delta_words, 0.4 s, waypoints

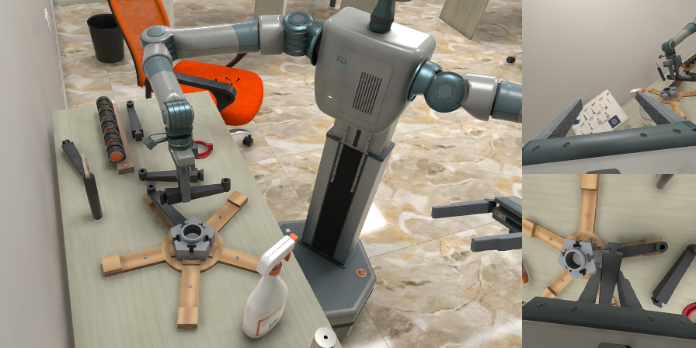R -136 972 924, 6 99 -16, -36 17 92, 35. L 433 627 554, -99 7 -15, -11 41 90, 128. Base. Camera 1092, 6 68 73, 100 -9 0

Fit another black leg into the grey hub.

R right 128 down 4 near 117 tipnear 1 cw 32 close 10 L right 1 tipaway 0 B500500500
